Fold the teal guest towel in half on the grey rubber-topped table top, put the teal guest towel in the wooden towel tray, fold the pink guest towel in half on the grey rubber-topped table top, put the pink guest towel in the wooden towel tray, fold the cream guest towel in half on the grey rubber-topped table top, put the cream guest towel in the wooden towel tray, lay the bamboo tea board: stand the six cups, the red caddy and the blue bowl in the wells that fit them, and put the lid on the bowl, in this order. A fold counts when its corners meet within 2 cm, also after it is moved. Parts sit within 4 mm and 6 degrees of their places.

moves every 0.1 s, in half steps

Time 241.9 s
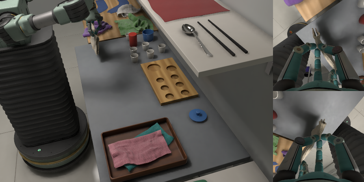C540 R426676593500600500404500473007t500494645i510509647m490509647e426611523 L415676632500600500596500527007t500508646i510490647m490491647e377614691

hold
L496492498
hold
hold
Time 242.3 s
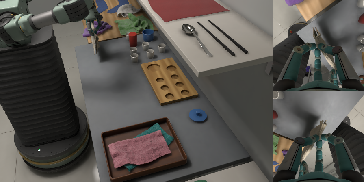C540 R426675593500600500404500473007t500494645i510509647m490509647e425610523 L415675632500600500596500527007t500508646i510490647m490491647e377613691

hold
hold
hold
hold
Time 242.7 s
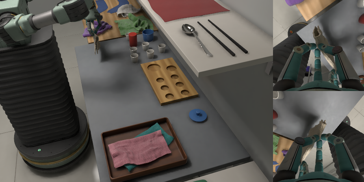C540 R426675593500600500404500473007t500494645i510509647m490509647e425610523 L415675632500600500596500527008t500508646i510490647m490491647e377613691

hold
hold
hold
hold
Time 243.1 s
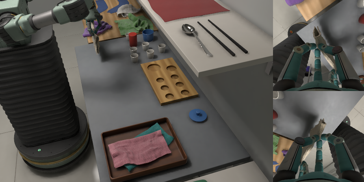C540 R426675593500600500404500473007t500494645i510509647m490509647e425610523 L415675632500600500596500527008t500508646i510490647m490491647e377613691

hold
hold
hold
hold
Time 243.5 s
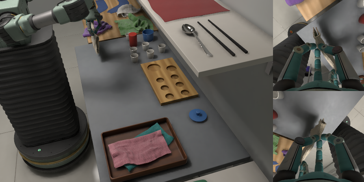C540 R426675593500600500404500473007t500494645i510509647m490509647e425610523 L415675632500600500596500527008t500508646i510490647m490491647e377613691

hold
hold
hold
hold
